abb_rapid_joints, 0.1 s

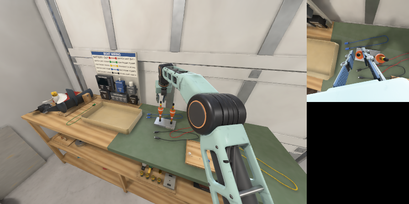R joints -43 44 8 51 -10 60 10, 552 535 227, 34 28 -90, 65 -76 1, 30. Torso joints 277. Camera -8 189 616, 68 51 -53, 60 -80 0
MoveAbsJ [-43.4,43.7,7.5,50.6,-9.8,60.1,9.7], vmax, fine, tool0;
g_MoveTo 29.8;
Set_torso [277.0];

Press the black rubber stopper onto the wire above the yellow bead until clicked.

MoveAbsJ [-43.2,41.7,7.6,53.7,-9.8,59.0,9.9], vmax, fine, tool0;
